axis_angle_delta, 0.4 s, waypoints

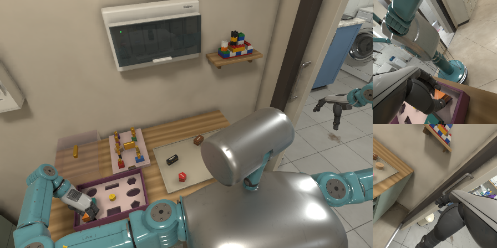R 398 -463 256, 0 0 -100, 100 0 0, 96, tips 15 -12 123, 21 106 124, 4 106 125. L 289 529 55, 0 0 -100, 39 92 0, 19, tips 17 -27 124, 24 -64 125, 7 -58 125. Base. Camera -146 208 826, 74 -12 -66, -19 -98 -3

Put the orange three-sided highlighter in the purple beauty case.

right position: 0.0 0.1 0.0; rotation: -0.07 0.99 -0.13 0.1
left position: 0.2 -0.2 -1.0; rotation: -0.97 0.09 0.22 0.3; gripper: 0.4; thumb: 0.0 -0.9 -0.2; index: 0.0 0.5 -0.2; middle: 0.0 0.4 -0.1
base: 0.0 0.0 0.0
